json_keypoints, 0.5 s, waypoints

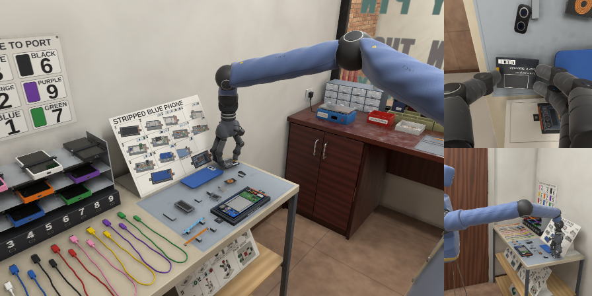R 967 -221 34, 0 0 -100, 1 100 0, 54, tips 0 -39 177, 15 37 178, -15 37 178. Base. Camera 84 557 636, 69 -58 -42, -65 -76 -1
{"arm": {"points": [967.4, -220.3, 154.4, 966.6, -257.5, 34.5, 967.6, -183.8, 34.3], "thumb": [0.0, -39.0, 177.2], "index": [15.2, 37.0, 178.2], "middle": [-15.2, 37.5, 178.2]}, "base": [0.0, 0.0, 0.000]}

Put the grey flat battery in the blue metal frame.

{"arm": {"points": [966.8, -219.9, 151.8, 966.1, -256.2, 31.9, 967.1, -184.2, 31.7], "thumb": [0.0, -36.8, 176.1], "index": [15.2, 35.1, 178.1], "middle": [-15.2, 35.5, 178.2]}}
